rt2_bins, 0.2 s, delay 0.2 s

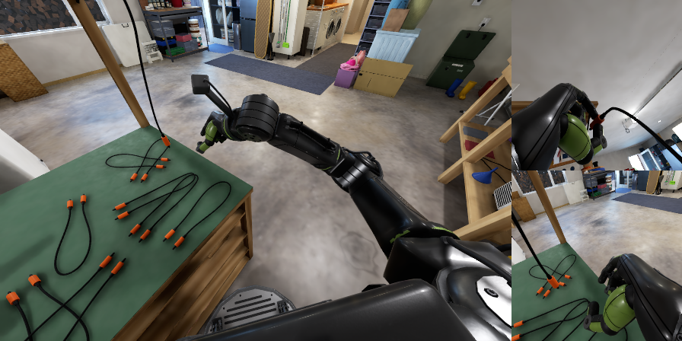R 487 55 206, 12 70 -71, 99 -17 0, 19, tips 17 23 106, 17 71 107, 6 44 75, -10 40 66, -21 39 60. L 560 194 668, 96 -28 0, 0 0 -100, 2, tips 18 -34 107, 18 -57 108, 7 -45 62, -10 -43 56, -22 -42 51. Base. Camera 100 -15 494, 65 -14 -74, -21 -98 0

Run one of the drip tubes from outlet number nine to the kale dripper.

0 129 133 128 129 126 128 203 128 128 128 128 128 128 128 128 128 128 128 128 128 128 128 128 128 128 128 128 128 254 128 128 128 128 128 128 128 128 128 128 128 128 128 128 128 128 128 128
